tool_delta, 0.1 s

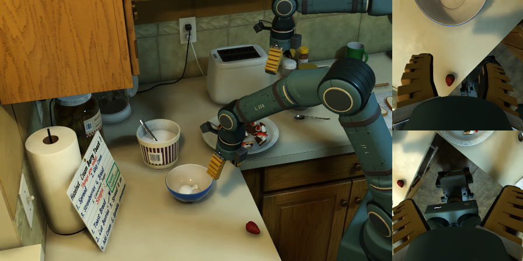R 230 677 1341, 0 100 0, 55 0 84, 87. L 48 874 1096, -13 98 13, 75 1 66, 61. Camera 1040, -2 56 83, 100 4 0

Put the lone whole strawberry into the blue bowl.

R500500500 L451499511499491502499
